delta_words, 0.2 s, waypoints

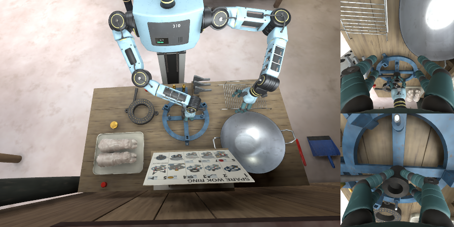R 60 997 363, -11 99 7, 6 8 -100, 11, tips 20 -14 126, 19 14 128, -19 28 131, -19 -32 132. L 345 852 376, -26 97 -1, 4 0 -100, 83, tips 19 50 131, 19 -50 131, -19 -50 131, -19 50 131. Base. Camera 1831, -5 93 35, 100 5 0

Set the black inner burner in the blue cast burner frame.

R left 1 down 12 near 1 tipaway 0 close 11t498516492i500469480m500452472r500552470 L right 0 open 1t500500499i500500500m500500500r500500500 B500500500
